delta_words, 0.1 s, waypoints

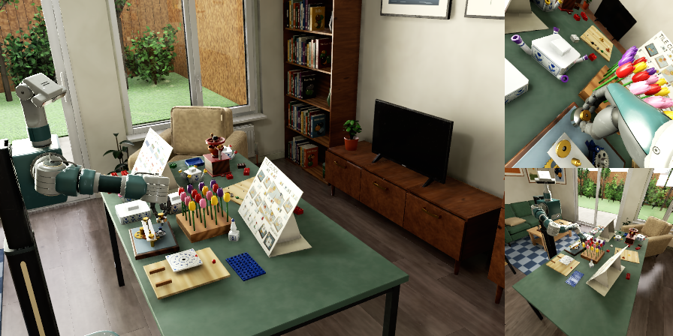R -446 943 1782, -2 100 0, 78 1 62, 21, tips 14 27 125, 23 64 125, 7 63 125, -9 40 62, -21 40 56. Base. Camera 1787, -1 38 92, 100 4 0

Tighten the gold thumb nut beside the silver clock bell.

R right 1 near 1 ccw 18 close 1t500501500i500499499m500500499l500500500 B499499500
